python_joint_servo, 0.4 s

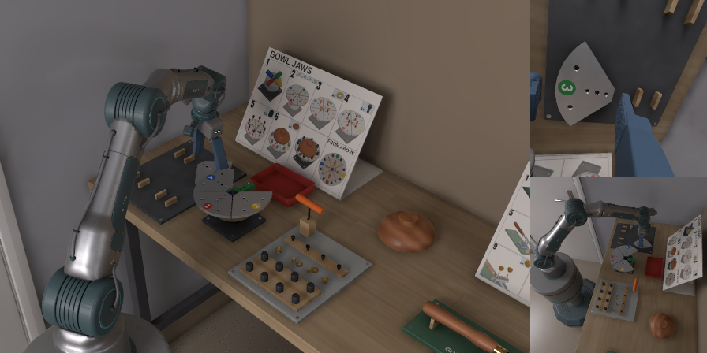R joints 16 40 75 15 59 20, 699 -139 65, 17 17 -97, 66 71 25, 90. Torso joints 75. Base. Camera -977 -443 1202, 81 6 -59, 6 -100 -1
arm.servo_j([0.284, 0.696, 1.306, 0.254, 1.029, 0.347])
arm.gripper.move(0.090)
torso.move(0.075)
base.move(0.000, 0.000, 0.000)

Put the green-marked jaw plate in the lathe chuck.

arm.servo_j([0.284, 0.728, 1.324, 0.262, 0.977, 0.339])
